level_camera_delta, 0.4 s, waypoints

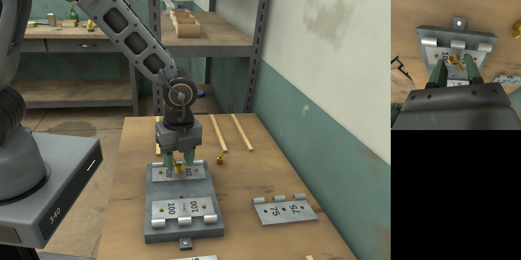R -27 395 505, 0 100 0, 91 0 41, 40. Base. Camera 1319, 2 52 85, 100 -3 0

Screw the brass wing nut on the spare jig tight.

R500500500500500500460 B500500500
